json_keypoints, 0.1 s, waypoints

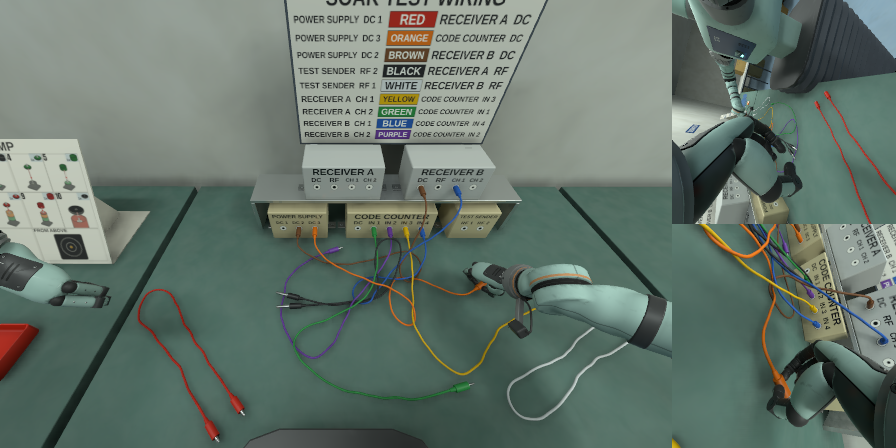R 454 -333 16, 20 -28 -94, 80 60 -1, 3, tips 15 26 90, 15 48 91, 5 37 53. L 334 353 201, 32 -12 -94, 34 94 0, 8, tips 15 -25 90, 14 -55 92, 5 -36 62. Base. Head 0 39. Camera 151 0 553, 68 0 -73, 0 -100 0
{"right": {"points": [430.6, -299.7, 129.4, 444.9, -339.7, 16.6, 463.6, -325.7, 16.4], "thumb": [14.8, 26.5, 90.2], "index": [15.4, 47.6, 91.3], "middle": [5.4, 37.3, 52.9]}, "left": {"points": [294.8, 367.5, 313.1, 338.5, 366.0, 200.5, 328.9, 339.5, 200.6], "thumb": [14.6, -24.7, 90.3], "index": [14.5, -54.7, 91.7], "middle": [5.3, -36.5, 62.5]}, "base": [0.0, 0.0, 0.000], "head": [0.000, 0.681]}

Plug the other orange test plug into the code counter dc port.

{"right": {"points": [427.0, -294.9, 145.7, 443.4, -333.9, 33.0, 459.3, -321.8, 32.8], "thumb": [16.3, 42.5, 81.7], "index": [18.4, 33.6, 82.8], "middle": [5.4, 37.3, 53.9]}, "left": {"points": [295.3, 367.3, 313.4, 338.5, 366.9, 200.4, 328.6, 339.3, 200.6], "thumb": [14.4, -24.7, 90.3], "index": [15.2, -55.0, 91.8], "middle": [5.1, -37.0, 62.4]}, "base": [-0.1, -0.4, 0.000], "head": [0.006, 0.679]}
